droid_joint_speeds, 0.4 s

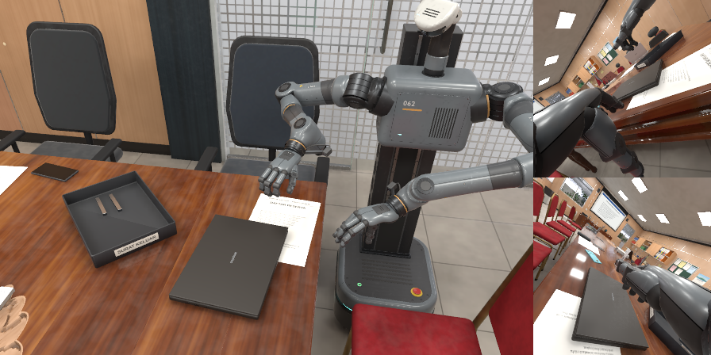R joints -45 61 22 144 8 -55 68, 438 -432 134, 40 -16 -90, 82 -37 43, 0, tips 67 95 79, 27 81 104, 6 85 111, -16 79 105. L joints 81 32 -84 97 -143 25 -126, 488 -208 48, 21 -36 -91, -44 79 -42, 96, tips 16 13 122, 29 -102 125, 6 -107 125, -18 -107 121. Torso joints 545. Camera 1390 -298 874, -81 -15 -57, -17 98 0

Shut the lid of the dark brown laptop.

done
